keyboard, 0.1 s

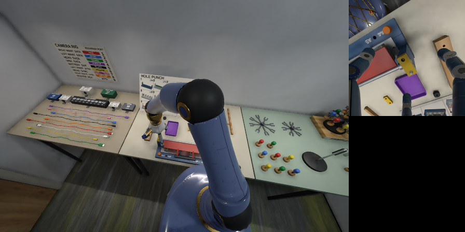R -94 662 367, 0 100 0, -38 0 92, 117, tips 0 -68 150, 57 33 151, -57 33 151. Base. Camera 790, 0 79 62, 100 0 0

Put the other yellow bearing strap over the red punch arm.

> z25 thumb 0 -5 -1
